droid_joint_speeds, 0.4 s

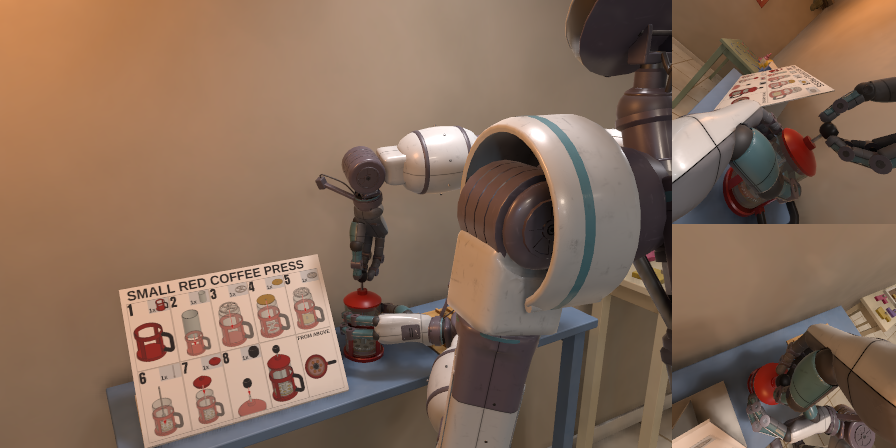R joints 109 2 -93 88 75 -97 130, 637 238 209, -24 25 -94, 67 -66 -35, 21, tips 21 37 153, 34 78 155, 9 79 154. L joints 20 8 -28 111 -76 -90 160, 623 236 107, 93 34 -13, 35 -94 1, 81, tips 22 -8 153, 30 -107 155, 6 -112 154. Torso joints 496. Base. Camera -525 583 699, 93 -23 -29, -25 -97 -3

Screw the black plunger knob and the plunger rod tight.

[0.06, 0.09, -0.05, 0.09, -0.09, 0.33, -1.03, 0.78, -0.001, -0.009, 0.001, 0.000, 0.011, 0.001, 0.000, 0.009, 0.001, 0.01, 0.00, 0.00, 0.01, 0.00, 0.00, -0.01, 0.44, 0.000, 0.000, 0.000, 0.000, 0.000, 0.000, 0.000, 0.000, 0.000, -0.004, 0.000, 0.000, 0.000]
